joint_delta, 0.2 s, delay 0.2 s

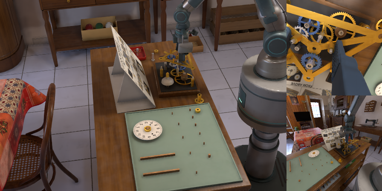R joints 12 20 121 0 39 -19, 465 -95 161, 0 0 -100, -12 99 0, 73. Torso joints 165. Base. Camera 555 1607 1242, 5 -79 -61, -100 -3 -5

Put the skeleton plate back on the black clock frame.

R499506504496488504491 B500500500
